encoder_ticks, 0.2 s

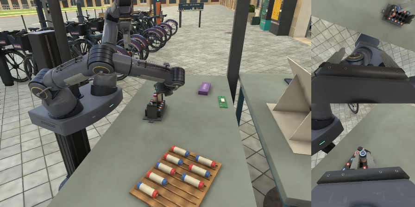R joints -15 72 23 55 9 83 70, 442 160 103, -62 49 -62, 62 79 0, 19. L joints -52 -28 -13 113 -22 107 66, 200 241 323, 0 -1 -100, 48 -88 1, 110. Torso joints 518. Base. Camera 895 -699 529, -44 78 -45, 88 47 -4
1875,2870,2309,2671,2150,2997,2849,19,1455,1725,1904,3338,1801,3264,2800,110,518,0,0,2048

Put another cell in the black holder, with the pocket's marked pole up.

1877,2875,2307,2672,2149,2992,2844,1,1455,1725,1904,3338,1801,3264,2800,110,518,0,0,2048
